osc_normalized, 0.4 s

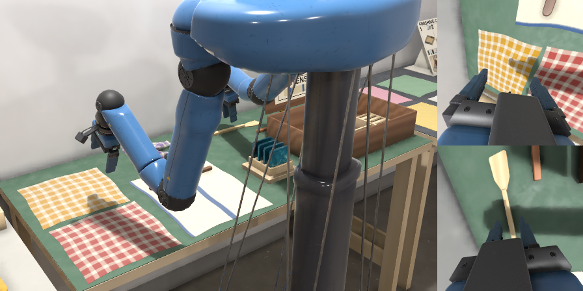R 618 -511 868, 1 -21 -98, -96 26 -7, 38. L 550 170 964, 41 -10 -90, -88 20 -43, 94. Base. Camera -681 1035 1678, 60 -68 -42, -75 -66 -1

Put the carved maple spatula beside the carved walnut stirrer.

[0.011, -0.040, -0.173, 0.000, 0.000, 0.000, 0.26, 0.000, 0.000, 0.000, 0.000, 0.000, 0.000, -1.00, 0.000, 0.000, 0.000]
